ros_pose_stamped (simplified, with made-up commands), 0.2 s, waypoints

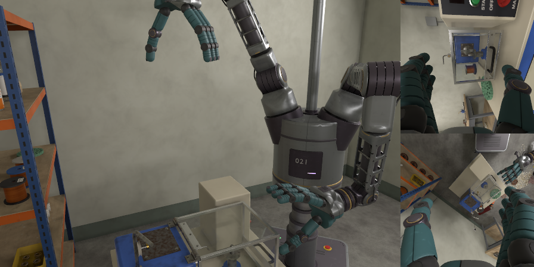R 616 -406 1517, 0 0 -100, 0 100 0, 202, tips 0 -119 232, 37 116 235, 0 116 235, -37 116 235. L 621 -36 939, 63 -76 -16, -10 12 -99, 202, tips 0 119 232, 37 -117 235, 0 -117 235, -37 -117 235. Camera 1572 83 1561, -87 -39 -30, -39 92 -3
right_pose: {position: {x: 0.6162, y: -0.4056, z: 1.5172}, orientation: {x: 0.000, y: -1.000, z: -0.001, w: 0.001}}
right_gripper: {position: 0.2017}
right_thumb: {thumb_x: 0.0000, thumb_y: -0.1190, thumb_z: 0.2321}
right_index: {index_x: 0.0368, index_y: 0.1163, index_z: 0.2347}
right_middle: {middle_x: 0.0000, middle_y: 0.1163, middle_z: 0.2347}
right_ring: {ring_x: -0.0368, ring_y: 0.1163, ring_z: 0.2347}
left_pose: {position: {x: 0.6206, y: -0.0357, z: 0.9390}, orientation: {x: -0.257, y: 0.717, z: -0.610, w: 0.219}}
left_gripper: {position: 0.2017}
left_thumb: {thumb_x: 0.0000, thumb_y: 0.1195, thumb_z: 0.2318}
left_index: {index_x: 0.0368, index_y: -0.1168, index_z: 0.2345}
left_middle: {middle_x: 0.0000, middle_y: -0.1168, middle_z: 0.2345}
left_ring: {ring_x: -0.0368, ring_y: -0.1168, ring_z: 0.2345}

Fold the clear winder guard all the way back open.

right_pose: {position: {x: 0.6158, y: -0.4053, z: 1.5175}, orientation: {x: 0.000, y: -1.000, z: -0.001, w: 0.000}}
left_pose: {position: {x: 0.6423, y: -0.0608, z: 0.9284}, orientation: {x: -0.254, y: 0.718, z: -0.611, w: 0.216}}
left_thumb: {thumb_x: 0.0000, thumb_y: 0.1196, thumb_z: 0.2318}
left_index: {index_x: 0.0368, index_y: -0.1169, index_z: 0.2345}
left_middle: {middle_x: 0.0000, middle_y: -0.1169, middle_z: 0.2345}
left_ring: {ring_x: -0.0368, ring_y: -0.1169, ring_z: 0.2345}
